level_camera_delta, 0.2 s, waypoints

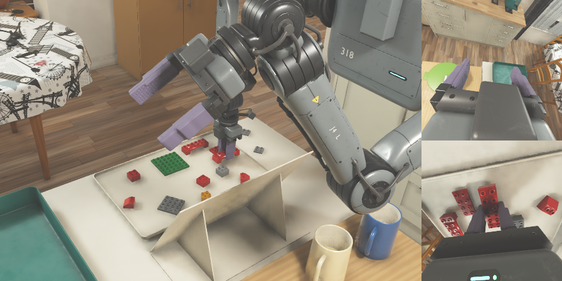R 84 950 1335, 0 100 0, 60 0 -80, 30. L -66 345 570, -76 58 -30, -47 -17 86, 94. Base. Camera 984, 2 56 83, 100 -3 0

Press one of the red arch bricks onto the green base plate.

R374465493500500500471 L500500500501500499500 B500499500
